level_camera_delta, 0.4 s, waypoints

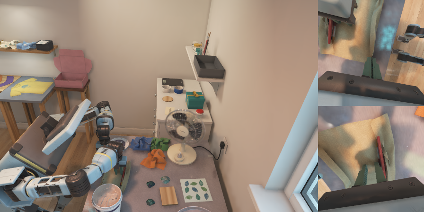R -188 1115 1007, 6 100 0, 100 -6 -3, 22. L -283 1094 1103, 6 98 -18, -100 7 4, 2. Base. Camera 1129, 3 52 86, 100 -6 0

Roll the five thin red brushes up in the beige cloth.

R504502500500500501507 L499499500500501499502 B500500500
